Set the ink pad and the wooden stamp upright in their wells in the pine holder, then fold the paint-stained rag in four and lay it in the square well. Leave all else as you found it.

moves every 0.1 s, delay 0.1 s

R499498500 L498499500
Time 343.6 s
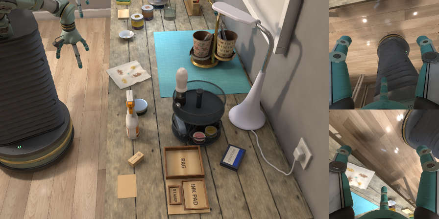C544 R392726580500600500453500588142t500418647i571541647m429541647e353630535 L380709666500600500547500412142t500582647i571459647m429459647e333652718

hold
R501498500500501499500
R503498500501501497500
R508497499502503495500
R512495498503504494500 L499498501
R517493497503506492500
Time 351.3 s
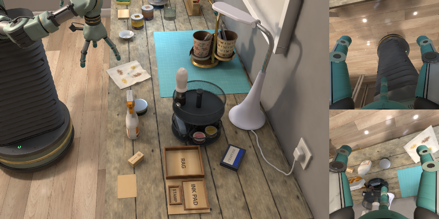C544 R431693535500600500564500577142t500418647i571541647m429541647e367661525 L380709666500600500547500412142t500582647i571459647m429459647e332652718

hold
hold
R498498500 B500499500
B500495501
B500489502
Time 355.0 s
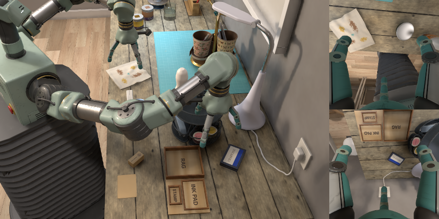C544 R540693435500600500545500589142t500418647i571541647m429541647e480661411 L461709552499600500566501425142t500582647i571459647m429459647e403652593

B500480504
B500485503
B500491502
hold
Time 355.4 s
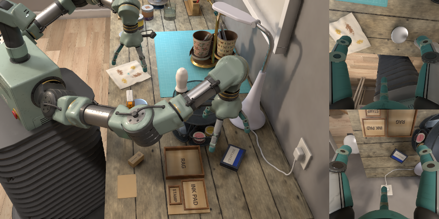C544 R545693432500600500544500590142t500418647i571541647m429541647e484661408 L464709548499600500566500425142t500582647i571459647m429459647e406652589

hold
hold
hold
hold
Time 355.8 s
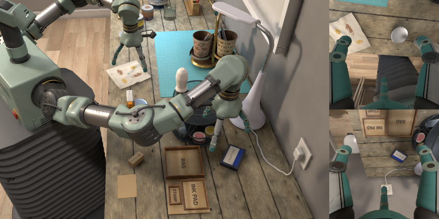C544 R545692433500600500544500590142t500418647i571541647m429541647e485661407 L464709548500600500566500425142t500582647i571459647m429459647e406652588

R500498500t500501500i499500500m501500500
R503490506t500509500i492496500m508496500
R509482515t500512500i490494500m510494500
R520486528t500511500i491494500m509494500
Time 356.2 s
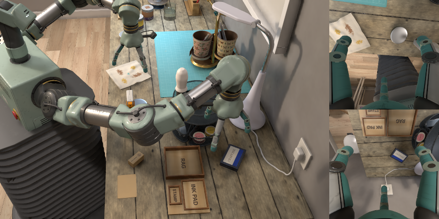C544 R546691433500600500544500590130t500427647i563537647m437537647e486659410 L465709548499600500566501425142t500582647i571459647m429459647e406652588

R529499538t500507499i491495499m509495499
R531524540t500506500i491495500m509495500
R527545535t500505500i491495500m509495500
R520560527t500506500i496498500m504498500
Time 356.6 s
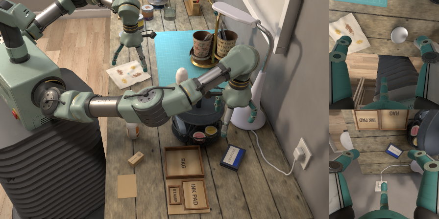C544 R555695445500600499544501590108t500436647i552530647m448530647e492658423 L465709548500600500566500425142t500582647i571459647m429459647e406652588

R515566520501501499500t500507500i497498500m503498500
R512568516t500509501i484490499m516490499
R510569515t500499500i499499500m501499500
R510569515t500501500i497498500m503498500
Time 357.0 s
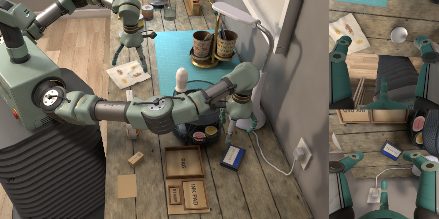C544 R561717451500600500545500589087t500443647i543524647m457524647e496670425 L465709548500600500566500425142t500582647i571459647m429459647e406652588

R509569514t500500499i507504500m493504500
R509564513
R507557511
R505542508
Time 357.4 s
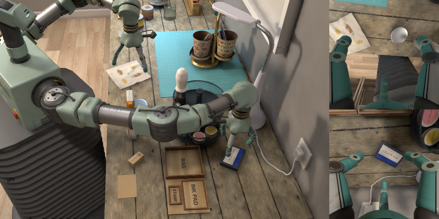C544 R564738456500600500545500589097t500443646i549528647m451528647e499681428 L465709548500600500566500425142t500582647i571459647m429459647e406652588

R502528505
R500514503
hold
hold
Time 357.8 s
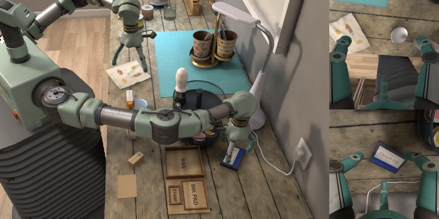C544 R565746457500600500545500589097t500443646i549528647m451528647e499685429 L465709548500600500566500425142t500582647i571459647m429459647e406652588

hold
hold
R499507501
R500517501
R501526502499501500500
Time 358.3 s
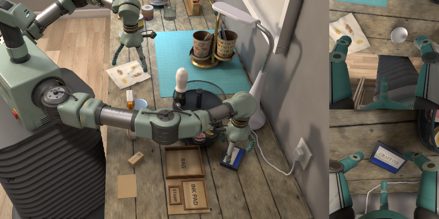C544 R565747457500600500545500589097t500443646i549528647m451528647e499685429 L464709548500600500566500425142t500582647i571459647m429459647e406652588

R501530502
R500528501
R499524500500500500500
R498515500
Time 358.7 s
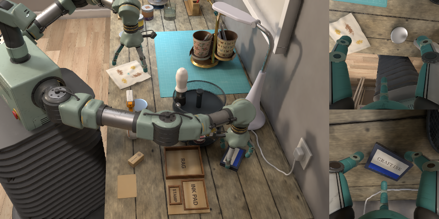C544 R566757458500600499546501589097t500443646i549528647m451528647e500690432 L465709548499600500566500425142t500582647i571459647m429459647e406652588

R498508500
hold
Rt500506500i496498500m504498500
Rt500513500i490494500m510494500
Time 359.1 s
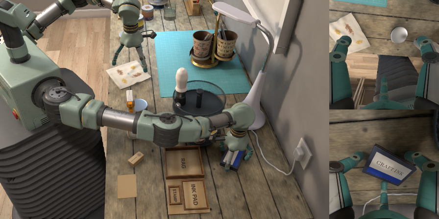C544 R566760457500600500545500589096t500445646i549528647m451528647e500692432 L465709548500600500566500425142t500582647i571459647m429459647e406652588

Rt500512500i490494500m510494500
Rt500501500i499499500m501499500
Rt500503499i494497499m506497499
Rt500510498i485492497m515492497
Rt500517497i478488495m523487495
hold
Rm521489496
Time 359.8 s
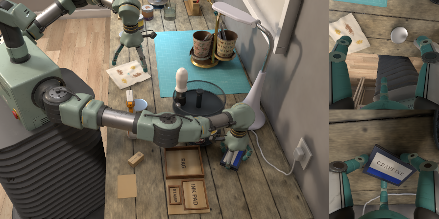C544 R566760458500600500545500589076t500456646i541523646m459523646e500692432 L465709548500600500566500425142t500582647i571459647m429459647e406652588

Ri479489496
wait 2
R498485500 Lt500492500i493504500m507504500
R498473499 Lt500488500i489506500m511506500
R496461492500498500500 Lt500489500i490506500m510506500
R493458481500495500500 Lt500492500i491505500m509505500
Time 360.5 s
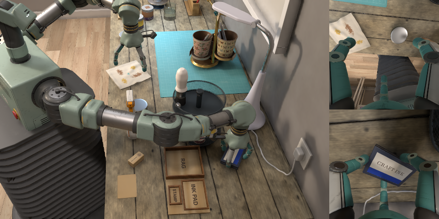C544 R566754457500600500545500589076t500456646i541523646m459523646e500689431 L465709548499600500566500425125t500571647i561465647m439465647e406652588

R489463463501491500500 Lt500494500i490506500m510506500
R485472446500486500500 Lt500495500i490506500m510506500
R480480435500483500500i479490495m521490495 Lt500494500i491505500m509505500
R475486432500481500500 Lt500493500i490506500m510506500
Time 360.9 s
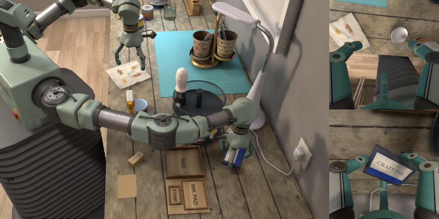C544 R563744443500600500534500594076t500456646i541523646m459523646e496684419 L465709548500600500566500425102t500563647i549471647m451471647e406652588

R465491436500481500500 Lt500492500i490506500m510506500
R455495444500481500500 Lt500492500i490506500m510506500
R444500454500482500500 Lt500491500i490506500m510506500
R436505464500482500500 Lt500491500i490506500m510506500
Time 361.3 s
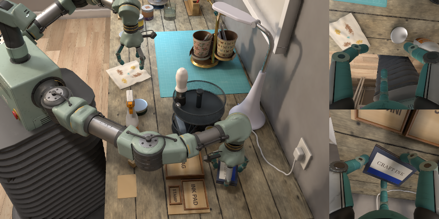C544 R551743424500600500514500599076t500456646i541523646m459523646e484685400 L465709548499600500566500425077t500552647i538478647m463478647e406652588

R433508473500484500500 Lt500492500i495503500m505503500
R435509480500486500500i478491495m522490495 Lt500488500i496502500m504502500
R447508486500489501500e461513469 Lt500488500
R461506490500492501500 Lt500488497i483510494m517510494
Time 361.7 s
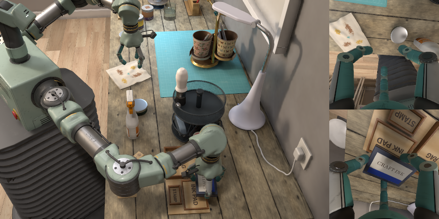C544 R532746416501600500498500600076t500456646i541523646m459523646e468690383 L464709548500600500566500425058t500539647i531482647m469482647e406652588

R477503495 Lt500497500i499501500m501501500
hold
Lt500501501
hold
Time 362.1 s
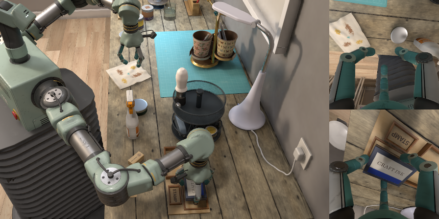C544 R526747415500600500493500600076t500456646i541523646m459523646e464692380 L465709548499600500566500425052t500535647i529484647m471484647e406652588

hold
hold
Rm522491495
L497497500
L496497501
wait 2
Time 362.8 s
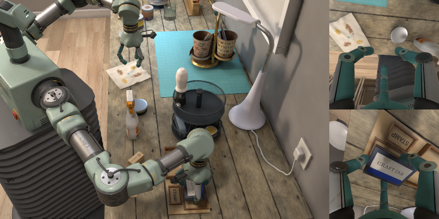C544 R526747415500600500494500600076t500456646i541523646m459523646e464691380 L464708548500600500566500425053t500535647i530483647m470483647e406652588

L498499500
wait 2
R501507499
R502515498
R502521497
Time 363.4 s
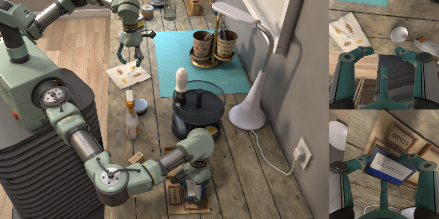C544 R526748415500600500494500600076t500456646i541523646m459523646e465692381 L464708548500600500566500425053t500535647i530483647m470483647e406652588

R502520498500499499500
R500517499
R499514500i478491495m523492495
R499508500
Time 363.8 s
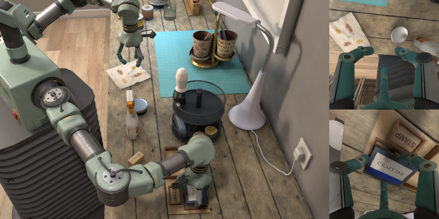C544 R527755414500600500493500600076t500456646i541523646m459523646e465692381 L464708548500600500566500425053t500535647i530483647m470483647e406652588

hold
R499500500
hold
hold
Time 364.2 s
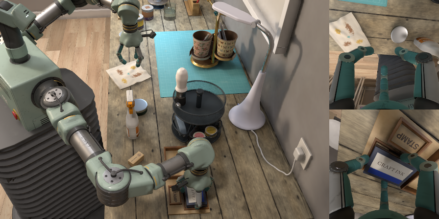C544 R527757414500600500493500600076t500456646i541523646m459524646e465692381 L464708548500600500566500425053t500535647i530483647m470483647e406652588

hold
Rt500506499i488496499m511495499
Rt500499500i500500501m500500501
Rt500498500i501501500m499501500
Rt500497500i502501500m498501500
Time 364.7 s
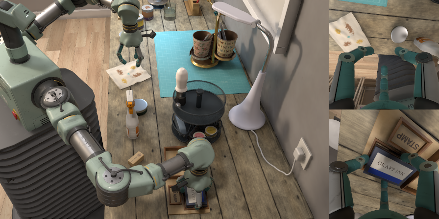C544 R527757414500600500493500600080t500455646i543524647m457525647e465692381 L464708548500600500566500425053t500535647i530483647m470483647e406652588

Rt500497500i502501499m498501499
Rt500493500i504502499m496502499
Ri503502500m497502500
Ri501501500m499501500
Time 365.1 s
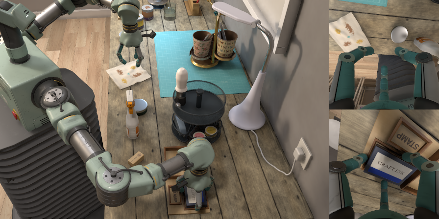C544 R527757414501600500493500600089t500448646i546526646m454527646e465692381 L464708548500600500566500425053t500535647i530483647m470483647e406652588

hold
Rm500499500
R499495500
R499489500
R499482500
R498476500
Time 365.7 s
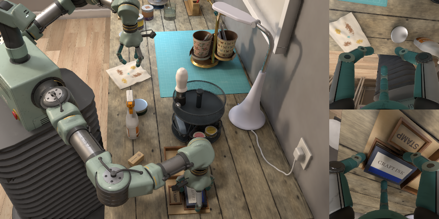C544 R527756414501600500493500600090t500447646i547527646m454526646e465692381 L464708548500600500566500425053t500535647i530483647m470483647e406652588

R498475500500500501500t500509500i492496500m508496500
R498477500t500513500i489494500m511494500
R499483501t500512500i489494500m511494500
Rt500510500i490494500m510494500
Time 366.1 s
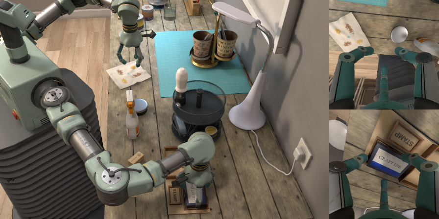C544 R527749414500600500493500600072t500457646i539522646m461522646e465691381 L464708548500600500566500425053t500535647i530483647m470483647e406652588

Rt500503500i495497500m505497500
R499497500t500502500i498499500m502499500
Rt500503499i497498499m504498499
Rt500510498i489493497m512493497
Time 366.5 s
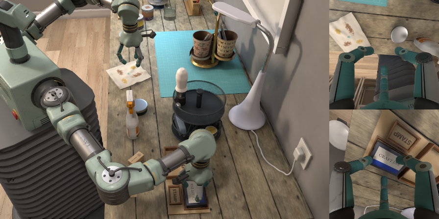C544 R527747414500600500493500600058t500463646i532519646m468519646e465691381 L464708548500600500566500425053t500535647i530483647m470483647e406652588

Rt500501500i497498500m503498500 B500501499
Rt500507499i491495498m509495498 B502507495
Rt500496502i504503502m495503502 B506518487
B510532477
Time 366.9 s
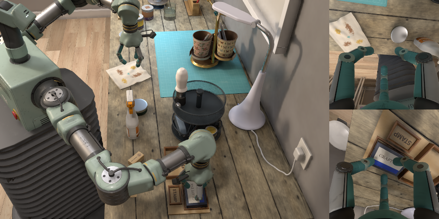C544 R526748414499600500494500600041t500470645i524514645m476514645e462691382 L464708548499600501566501425053t500535647i530483647m470483647e406652590

B515544468
R497495504500500499500 B518554461
B521561456
R499499500 B522564453
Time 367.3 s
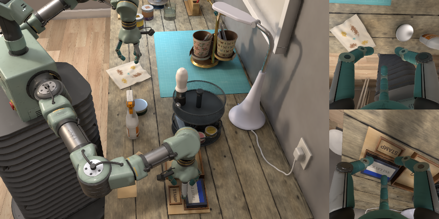C544 R511747418500600500503500600053t500465647i530517647m470517647e443691393 L461708558500600500559500419053t500535647i530483647m470483647e408652606

B522563453
B520559456
B518552462
B514542469
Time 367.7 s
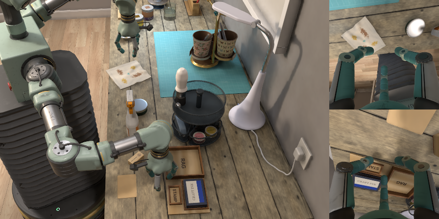C544 R491747425500600500516500599053t500465647i530517647m470517647e421691408 L460708570500600500548500412053t500535647i530483647m470483647e413652623

B510531477
B505518487
hold
hold
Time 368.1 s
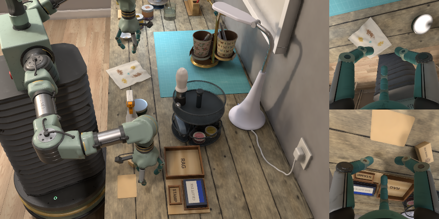C544 R483747429500600500521500598053t500465647i530517647m470517647e414691414 L460708575500600500543500410053t500535647i530483647m470483647e415652629

hold
hold
hold
hold
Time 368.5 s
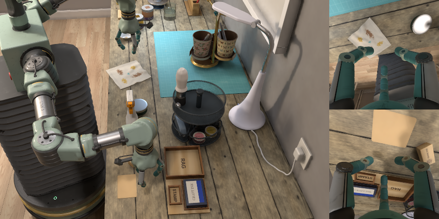C544 R483748428500600501521499598053t500465647i530518647m470517647e414691414 L460708574500600501543501410053t500535647i530483647m470483647e415652629

hold
hold
hold
R493495509500506500500
